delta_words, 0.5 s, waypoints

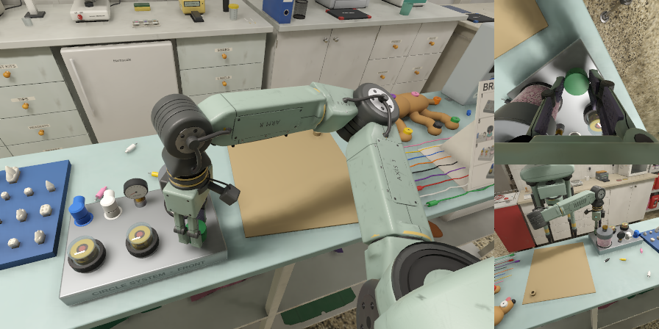R -78 470 304, 0 100 0, -27 0 -96, 41. Base. Camera 558, 4 69 72, 100 -5 0

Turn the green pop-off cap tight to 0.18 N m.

R right 0 cw 23 close 12 B500500500
